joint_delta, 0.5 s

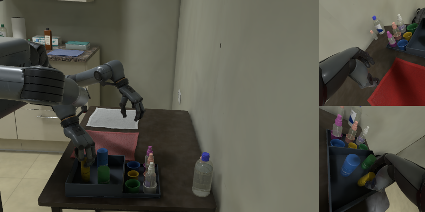R joints 92 25 -96 112 -119 95 -39, 374 23 839, 0 0 -100, 85 -53 0, 24, tips 16 25 124, 25 66 125, 6 65 124, -13 41 66. L joints -12 49 7 136 47 -77 14, 460 326 906, 0 -1 -100, -97 24 0, 45, tips 17 -16 124, 26 -77 125, 6 -77 124, -13 -40 66. Torso joints 620. Base. Camera 771 -869 1420, -14 93 -35, 98 18 6

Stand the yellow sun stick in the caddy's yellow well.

R552549558527566527458484t501508498i499494499m500497499r500500497 L500500500500500500500499t500500500i500499500m500500500r500500499 B500500500
